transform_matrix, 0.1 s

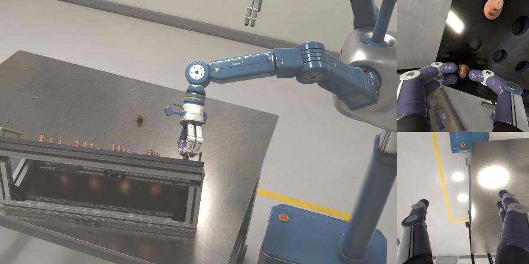R 533 -109 383, 0 0 -100, 1 100 0, 126, tips 0 -75 146, 12 74 147, -12 74 147. L 530 708 288, -13 67 -73, 49 -59 -64, 19, tips 0 19 129, 12 -18 131, -12 -18 131. Camera 235 1811 1220, 19 -78 -59, -95 -30 10
right matrix: -1.000 0.008 -0.001 0.533 0.008 1.000 -0.001 -0.109 0.001 -0.001 -1.000 0.383; gripper: 0.126; thumb: 0.000 -0.075 0.146; index: 0.012 0.074 0.147; middle: -0.012 0.074 0.147
left matrix: 0.862 0.491 -0.128 0.530 0.438 -0.594 0.675 0.708 0.255 -0.637 -0.727 0.288; gripper: 0.019; thumb: 0.000 0.019 0.129; index: 0.012 -0.018 0.131; middle: -0.012 -0.018 0.131

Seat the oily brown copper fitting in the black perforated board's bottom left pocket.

right matrix: -1.000 0.006 0.000 0.533 0.006 1.000 0.000 -0.109 0.000 0.000 -1.000 0.383
left matrix: 0.863 0.489 -0.126 0.536 0.437 -0.595 0.674 0.685 0.255 -0.637 -0.728 0.311; gripper: 0.013; thumb: 0.000 0.015 0.128; index: 0.012 -0.014 0.130; middle: -0.012 -0.014 0.130
